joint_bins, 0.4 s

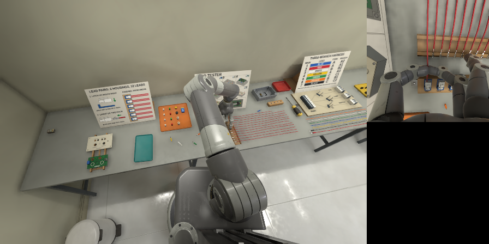R joints -19 83 -49 80 50 62 103, 639 -142 30, -7 -3 -100, -98 -19 8, 0, tips 0 -9 159, 30 95 176, 0 7 162, -30 95 176. Torso joints 910. Base. Camera 10 156 985, 53 0 -85, 1 -100 0

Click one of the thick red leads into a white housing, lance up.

131 129 128 125 127 129 127 0 128 128 128 128 128 128 128 128 128 128 128 128 128 128 128 128
